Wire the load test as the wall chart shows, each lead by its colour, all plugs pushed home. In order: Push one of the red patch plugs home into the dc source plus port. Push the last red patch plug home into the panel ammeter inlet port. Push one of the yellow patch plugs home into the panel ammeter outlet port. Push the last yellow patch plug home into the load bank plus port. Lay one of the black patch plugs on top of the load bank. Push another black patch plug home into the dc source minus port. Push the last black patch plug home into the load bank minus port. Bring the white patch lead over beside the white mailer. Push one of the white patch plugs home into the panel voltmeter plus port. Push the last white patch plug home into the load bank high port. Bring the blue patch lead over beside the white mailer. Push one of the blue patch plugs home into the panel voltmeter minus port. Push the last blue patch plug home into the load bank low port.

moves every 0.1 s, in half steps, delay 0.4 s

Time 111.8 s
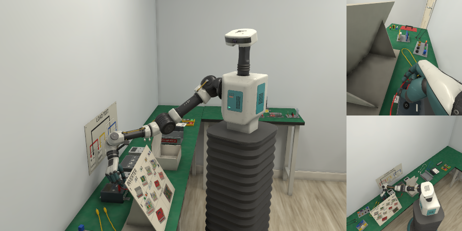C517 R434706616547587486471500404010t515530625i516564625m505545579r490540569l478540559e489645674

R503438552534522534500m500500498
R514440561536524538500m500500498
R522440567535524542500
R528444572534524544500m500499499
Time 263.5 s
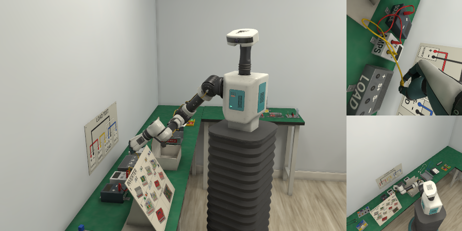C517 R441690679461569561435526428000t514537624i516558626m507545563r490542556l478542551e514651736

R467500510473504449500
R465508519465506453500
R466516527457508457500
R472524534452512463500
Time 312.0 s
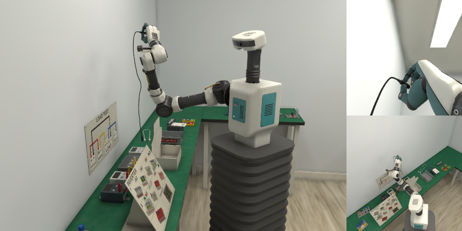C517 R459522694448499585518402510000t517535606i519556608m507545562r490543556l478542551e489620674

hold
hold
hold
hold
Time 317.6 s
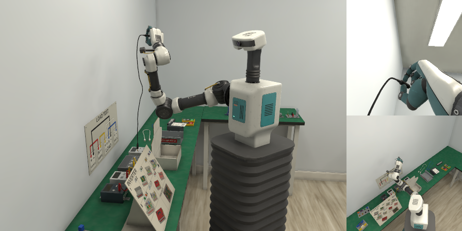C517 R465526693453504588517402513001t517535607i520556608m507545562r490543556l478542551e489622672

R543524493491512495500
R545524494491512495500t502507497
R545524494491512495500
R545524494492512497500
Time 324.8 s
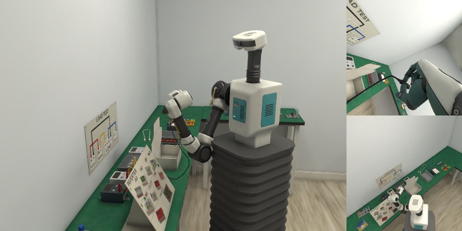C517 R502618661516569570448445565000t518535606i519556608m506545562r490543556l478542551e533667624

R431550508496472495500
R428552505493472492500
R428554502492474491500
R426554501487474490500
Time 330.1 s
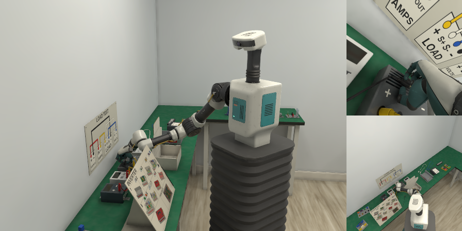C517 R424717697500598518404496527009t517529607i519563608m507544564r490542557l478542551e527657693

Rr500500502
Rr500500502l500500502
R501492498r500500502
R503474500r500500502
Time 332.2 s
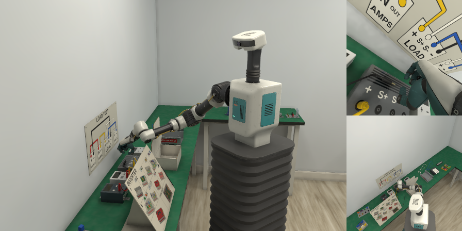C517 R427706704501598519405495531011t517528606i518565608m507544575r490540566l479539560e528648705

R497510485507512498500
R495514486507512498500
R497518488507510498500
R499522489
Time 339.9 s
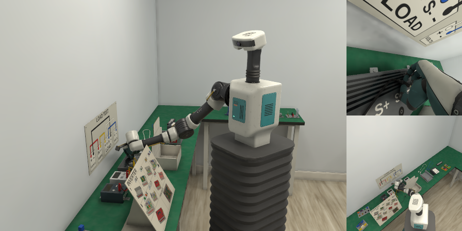C517 R431717715521596520441496581001t517534606i519557608m507544567r490542560l478540554e516656682

Rt499500500i500499500
Rt500498500i500502500
Rt500496500i500504500
Rt500493500i499508499m500500502r500499502l500500501
Rt500496500m500500504r500498503l501499503
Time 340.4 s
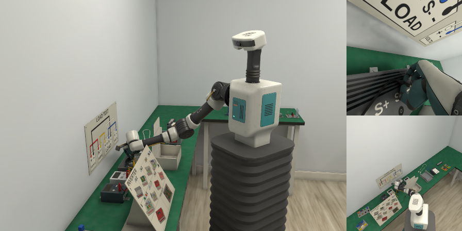C517 R431717715521596521441496581002t517534606i519557608m507544567r490542560l478540554e516656682

Rt500499500i499504500m500500505r500498503l501498503
Rm500500505r500499503l501499503
Rl500500502
Rr500500502
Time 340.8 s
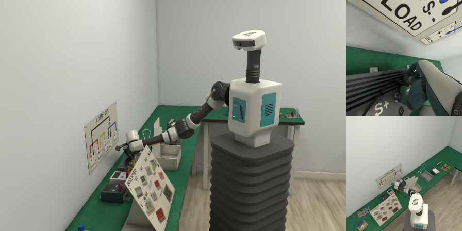C517 R431717715521596521441496581008t517529606i518562608m507544567r490541560l478540554e516656682

Rl500500502
Rr500501501
hold
R503492500
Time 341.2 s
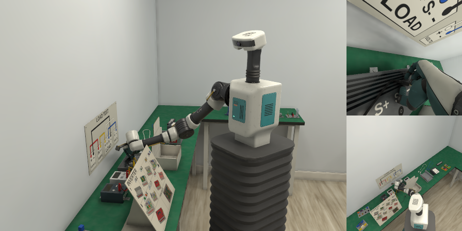C517 R431717715521596520441496581011t517528606i517566608m507544573r490540564l479539558e516656682

R506464502
R514434505
R525428514
R534442518
R526466512
R512484504
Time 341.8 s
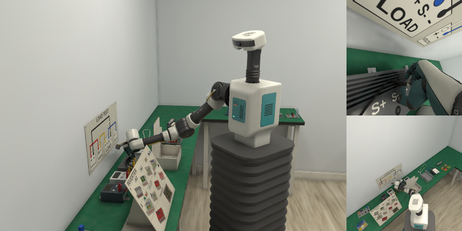C517 R432713716521596521441495581011t517528606i517566608m507544574r490540566l479539560e517656684

hold
hold
hold
hold
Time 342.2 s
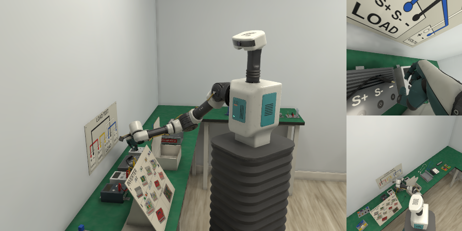C517 R437704719521596521441495581011t517528606i517566608m507544574r490540566l479539560e522651697

Rt500499501i499501502
Rt501493509i498509511
Rt501479517i497524517
Rt500468516i499532513
Rt498469507i500525504
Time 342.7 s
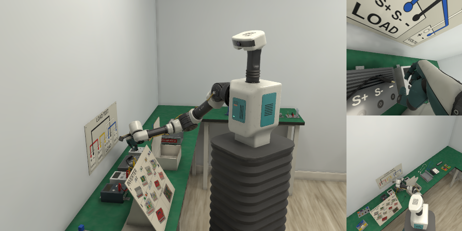C517 R437703719521596520441496581011t517528606i517566608m507544574r490540566l479539560e522651697

Rt497481500i501515498
Rt498491498
hold
hold
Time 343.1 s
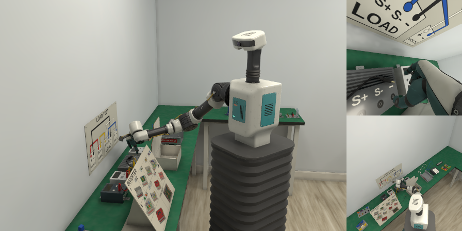C517 R437703719521596520441496581054t518501625i514597626m507544574r490540566l479539560e522651697

R499470479501494496500t500511501i500489501
R497442458500488493500t500516501
R494414440497480490500t500514501i500487501
R497404432497476488500t500512500i500487500
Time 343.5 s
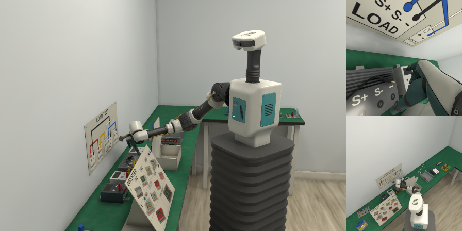C517 R437703719521596520441496581071t515488623i515606624m507544574r490540566l479539560e522651697

R506400424500470487500t500513500i500487500
R519408416503464490500t500513500i500488500
R538422408508458496500t500511500i500488500
R554438403512452501500t500509500i500488500
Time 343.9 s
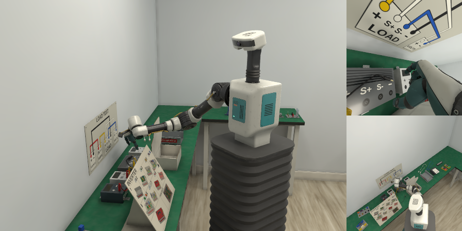C517 R436692710524595522433499574049t515504625i515592625m507544574r490540566l479539560e521649698

R575462406515450504500t500509500i500488500
R589488414518446506500t500509500i500495500
R596526435522446507500t500503500i500495500
R594558456525448510500t500504500i500496500m499500501
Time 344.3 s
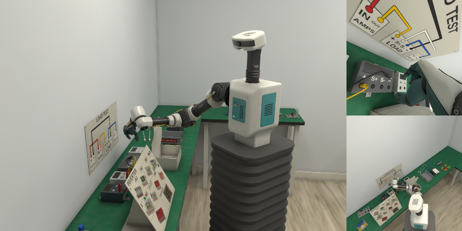C517 R440674693521592532416500554026t515518625i515575625m507544574r490540566l479539560e521646701

R583588478527452508500t500502499i500497499m499500500l500500499
R573606491529454505500t500508498i501493498m500500498r500500498l500500498
R561616499533456503500t500502500i500498500m500500501r500500501l501500500
R553616503535458504500t500504499i500496499m500500499r500500499l501500499
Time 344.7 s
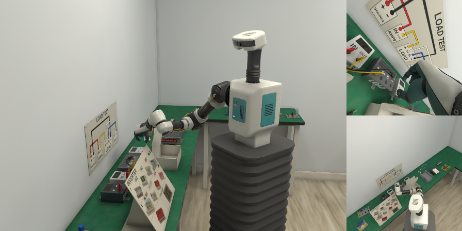C517 R457674679501587549402490519013t515526625i515566625m507544574r490540566l479539560e533652704

R550614508536460502500t501507498i501493498m500500497r500500497l501501498
R547608511536464500500t500499501i500503501m500500501r500500501l500500501
R540590513532470497500m500500502
R529568512525478497500i499506502r500500502l500500502
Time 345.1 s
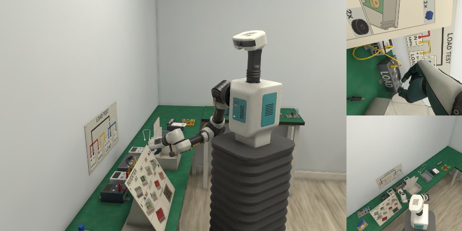C517 R470695678480574564402486485006t515531624i516561625m506544574r490540565l479539559e563663701

R515538509514488498500
hold
hold
hold
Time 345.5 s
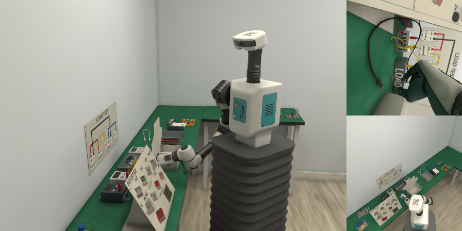C517 R479714681464557573409493460007t515531624i516563625m506544574r490540566l479539560e581664697

hold
hold
hold
R495498496
hold
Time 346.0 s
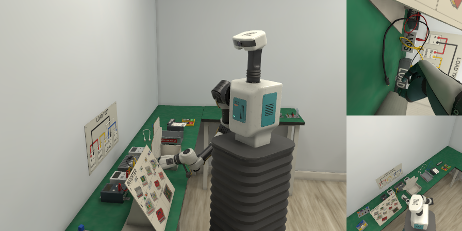C517 R480718682461555574410495457008t515530625i516563626m506544574r490540566l479539560e582664697

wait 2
R500514497
R502528497500502500500
R502536497502504501500
R502532497
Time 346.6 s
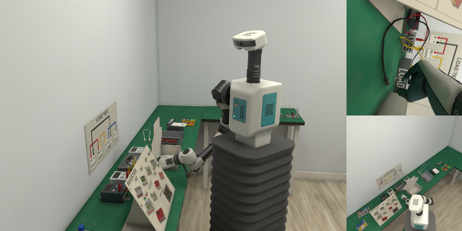C517 R479718682461555574410495457008t515530625i516563626m506544574r490540566l479539560e582664697

R500528497
R500522497
R501518498
R501512498
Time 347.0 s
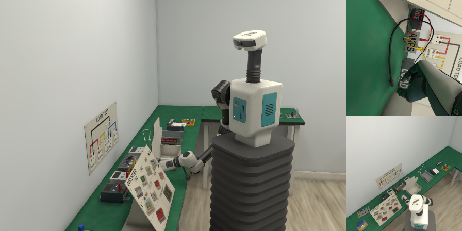C517 R480723682462554575409495458008t515530625i516563626m506544574r490540566l479539560e582666694

R500506497
hold
hold
R498498499
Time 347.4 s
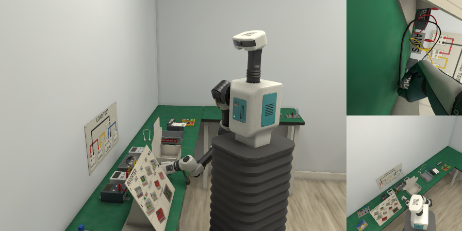C517 R480728682462554575409495458008t515530625i516563626m506544574r490540566l479539560e581667692

hold
Rt502500499
R500500497
R500502497
Rt503500500
Rt502504501i500494500
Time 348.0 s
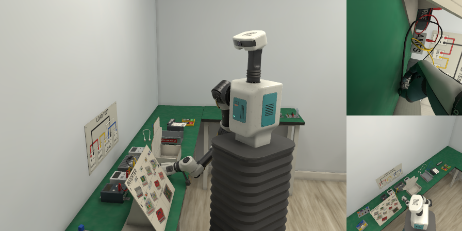C517 R480729682462554575409495458008t514530625i516563626m506544574r490540566l479539560e581667691

R500502497
Rt502505500i501493499
Rt502507499i501492499
Rt502507499i501492499
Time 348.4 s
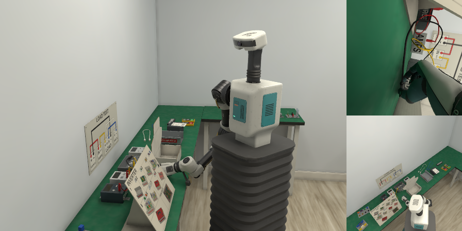C517 R480729682462554575409495458009t513530624i515563626m506544574r490540566l479539560e581667691

Ri501492499
R502504501t502502499i501494498
Rt502506498i502490496m500500498r500500498l500500498
Rt502507498i502489496m500500497r500500497
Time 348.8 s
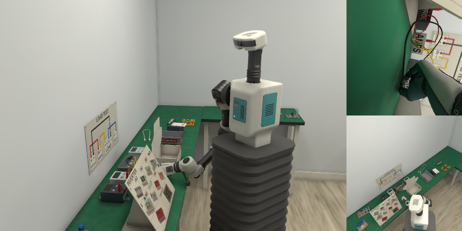C517 R480729682462554575409495458002t513534624i515559627m506544574r490540566l479539560e581668691

Rm500500497l501500497
R503502500m500500497r500500497
Rm500500497r500500497l501500498
Rm500500497l500500498
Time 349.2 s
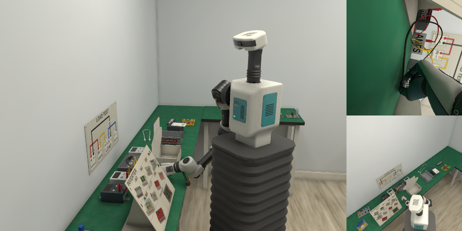C517 R479729682462554575409494458001t514536624i516559626m506544573r490540565l479539559e581668691

Rm500500497r500500497l500500498
hold
R500496497500500500500t502508498i502487496m500500497r499501498l500501498
R501494498t502513496i503482494
R503490500500502497500t502517494i503481492m500500497r500501498l500501498
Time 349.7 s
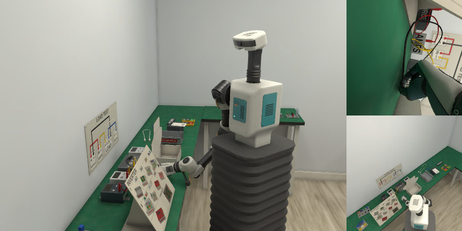C517 R479729682462554575409495458000t514536624i516558626m506544569r490540561l479539555e581668691

R502486501t501513496i502487496m500501498r500501498
R501482498t501509497i501492497m500501498l500501498
R500486497r500501499l500501499
R500492497r500501500
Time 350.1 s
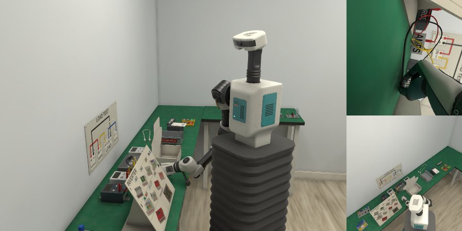C517 R479729682462554575409494458000t514535624i516557626m506544566r490541558l479540553e581667691

Rt502508498
hold
hold
R500472497
